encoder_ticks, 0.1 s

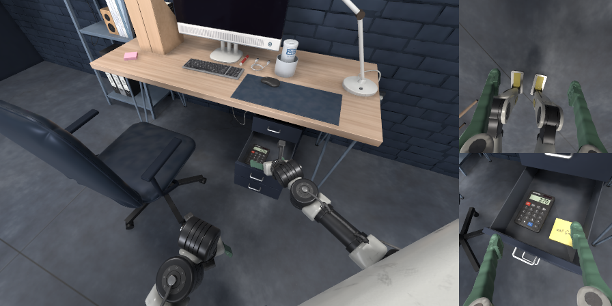R joints 32 17 -14 95 12 -51 23, 638 -378 248, 68 -18 -71, -26 -97 0, 124. L joints 35 -2 -50 103 3 -106 47, 355 -11 258, 0 0 -100, 0 -100 0, 124. Torso joints 359. Camera 215 -27 963, 58 -23 -78, -36 -93 0
2418,2243,1892,3126,2185,1470,2312,124,2452,2030,1477,3226,2082,840,2587,124,359

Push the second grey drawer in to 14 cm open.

2375,2246,1802,3188,2322,1456,2265,124,2452,2030,1476,3227,2082,839,2587,124,358
